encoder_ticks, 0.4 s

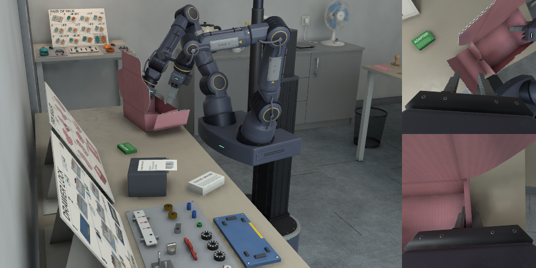R joints 3 14 18 120 -61 36 54, 472 -191 25, 50 -5 -86, 0 -100 6, 11. L joints -12 10 5 94 -5 66 -25, 451 122 156, 19 -33 -93, -68 -73 12, 44. Torso joints 354. Base. Camera 1227 1650 659, -48 -80 -35, -86 51 1
2085,2203,2248,3408,1358,2453,2665,11,1911,2164,2103,3113,1991,2799,1759,44,354,0,0,2048

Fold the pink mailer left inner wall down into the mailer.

2065,2214,2237,3416,1305,2464,2719,7,1986,2088,2044,3196,2076,2687,1832,35,354,0,0,2048
